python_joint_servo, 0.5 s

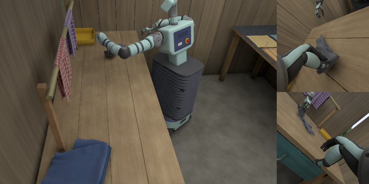R joints 66 63 -59 129 51 -40 49, 473 -33 863, 23 36 -91, 50 76 42, 40, tips 13 13 104, 18 66 105, 4 66 105. L joints -8 87 24 97 146 -87 -37, 417 461 879, 0 -1 -100, -48 88 -1, 1, tips 11 -30 106, 18 -43 106, 4 -44 106. Torso joints 149. Base. Camera -1019 1434 1893, 55 -52 -66, -66 -75 4
right.servo_j([1.149, 1.100, -1.034, 2.249, 0.891, -0.702, 0.859])
right.gripper.move(0.040)
right.move_thumb(0.013, 0.013, 0.104)
right.move_index(0.018, 0.066, 0.105)
right.move_middle(0.004, 0.066, 0.105)
left.servo_j([-0.141, 1.515, 0.427, 1.694, 2.553, -1.517, -0.641])
left.gripper.move(0.001)
left.move_thumb(0.011, -0.030, 0.106)
left.move_index(0.018, -0.043, 0.106)
left.move_middle(0.004, -0.044, 0.106)
torso.move(0.149)
base.move(0.000, 0.000, 0.000)

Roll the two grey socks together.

right.gripper.move(0.041)
right.move_thumb(0.013, 0.012, 0.105)
right.move_middle(0.004, 0.066, 0.106)
left.servo_j([-0.203, 1.451, 0.479, 1.622, 2.548, -1.586, -0.704])
left.gripper.move(0.000)
left.move_thumb(0.019, -0.072, 0.081)
left.move_index(0.015, -0.017, 0.090)
left.move_middle(0.004, -0.029, 0.097)
